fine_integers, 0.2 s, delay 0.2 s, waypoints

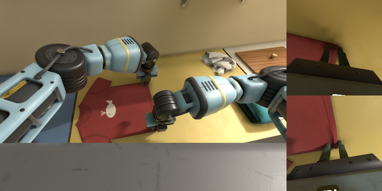R 332 -60 14, -4 4 -100, 17 -98 -5, 25. L 595 -11 14, 5 5 -100, 18 -98 -4, 26. Base. Head 0 58. Camera 189 0 518, 53 0 -85, 0 -100 0
33155,-5990,1355,-30815,-2722,571,2474,59495,-1146,1385,-30804,-2802,-786,2554,0,0,0,-2,10119

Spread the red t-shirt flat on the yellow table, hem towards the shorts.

33052,-5485,1161,-30864,-2731,584,1567,59467,-618,1199,-30812,-2815,-696,1561,22,-3,7,-21,10043
